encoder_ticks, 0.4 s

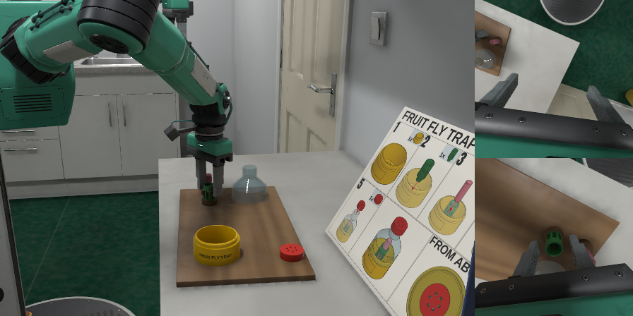R joints -50 111 25 128 84 -60 32, 411 -378 52, -1 0 -100, -35 94 1, 49. L joints 111 8 -81 102 -67 96 -83, 417 -82 349, 0 0 -100, 0 100 0, 110. Torso joints 652. Camera 108 -1362 461, 34 89 -31, 94 -35 0
1482,3314,2328,3503,3009,1361,2416,49,3313,2139,1125,3212,1287,3146,1107,110,652

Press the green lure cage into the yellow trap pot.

1483,3314,2328,3506,3010,1360,2418,14,3313,2139,1125,3212,1287,3146,1107,110,652
